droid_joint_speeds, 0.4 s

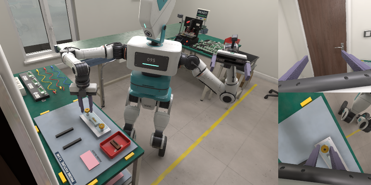R joints 86 60 -77 108 -89 99 -149, 433 -294 73, 0 0 -100, -29 96 0, 37. L joints 19 55 59 144 -96 90 22, 371 363 405, 98 -20 -7, -19 -98 2, 128. Torso joints 266. Base. Camera 1069 112 716, -80 -15 -58, -23 97 7

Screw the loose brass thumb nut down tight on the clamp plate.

[0.00, 0.00, 0.00, 0.00, 0.00, 0.00, -0.01, 0.84, 0.00, 0.00, 0.00, 0.00, 0.00, 0.00, 0.00, 0.00, 0.000, 0.000, 0.000, 0.000]
